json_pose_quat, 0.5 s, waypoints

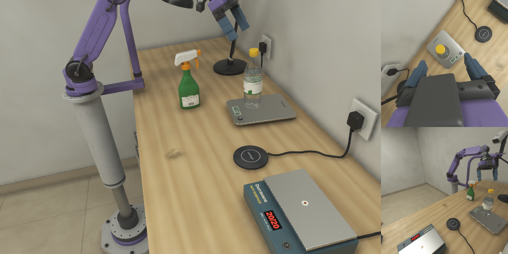R 245 582 1196, 35 40 -85, 75 -66 0, 94. Camera 1129 261 1493, -81 12 -58, 21 97 -10
{"arm": {"position": [0.245, 0.582, 1.196], "rotation": [0.115, -0.874, -0.399, -0.253], "gripper": 0.094}}

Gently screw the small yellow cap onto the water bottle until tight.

{"done": true}
